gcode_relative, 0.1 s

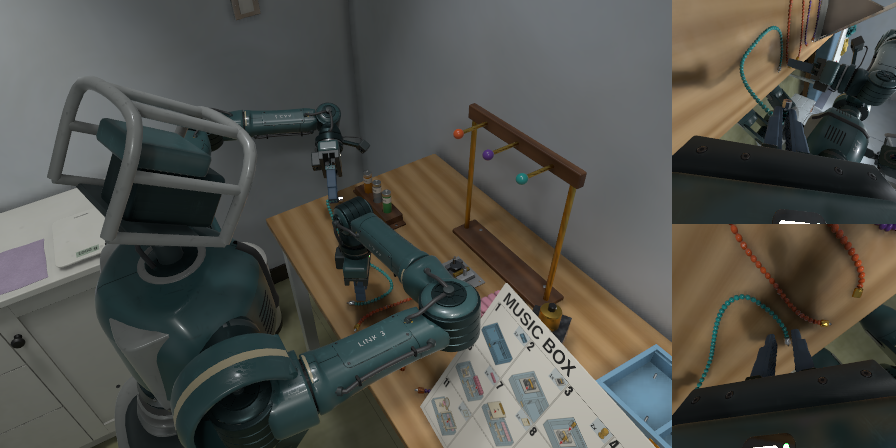R 356 62 850, -1 -1 -100, -55 -84 1, 22. L 401 270 948, -37 -78 -50, -21 -45 87, 6. Base. Camera 60 -622 1690, 27 71 -65, 89 -44 -11

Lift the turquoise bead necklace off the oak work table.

T1 G91 G1 X-0.1 Y0.5 Z-2.0
T2 G91 G1 X0.0 Y0.0 Z0.0 A0.0 B0.0 C0.0 S4.3
